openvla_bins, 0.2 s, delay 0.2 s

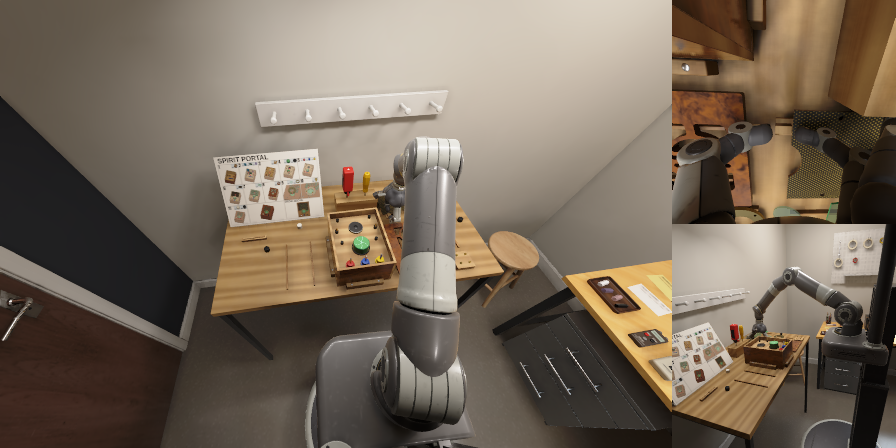R 242 -43 1074, -5 62 79, -14 -78 60, 26, tips 0 -26 158, 30 125 157, 0 23 160, -30 122 159. Base. Head -5 50. Camera 823, 0 -64 -77

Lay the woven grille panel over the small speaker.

128 128 128 128 128 128 27 128 130 128 128 128 128 128 126 128 128 128 128 128 128 128 128 128
